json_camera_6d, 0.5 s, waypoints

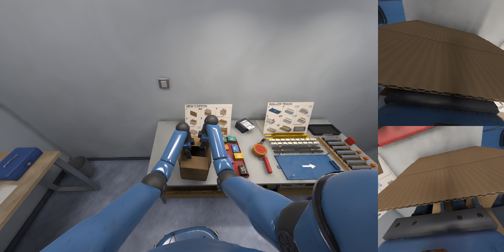R 88 124 873, -18 68 71, -6 72 -70, 42. L 4 167 862, 18 69 70, 4 -72 70, 94. Base. Camera 932, 0 -70 -72
{"right": {"position": [0.088, 0.124, 0.873], "rotation": [0.983, 0.166, 0.084, -0.061, 0.716, -0.696], "gripper": 0.042}, "left": {"position": [0.004, 0.167, 0.862], "rotation": [-0.984, 0.098, 0.151, 0.035, -0.718, 0.695], "gripper": 0.094}, "base": [0.000, 0.000, 0.000]}

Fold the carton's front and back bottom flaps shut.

{"right": {"position": [0.093, 0.078, 0.808], "rotation": [0.966, 0.216, 0.143, -0.095, 0.809, -0.580], "gripper": 0.082}, "left": {"position": [0.004, 0.169, 0.864], "rotation": [-0.984, 0.097, 0.150, 0.035, -0.719, 0.694], "gripper": 0.094}, "base": [0.000, 0.000, 0.001]}
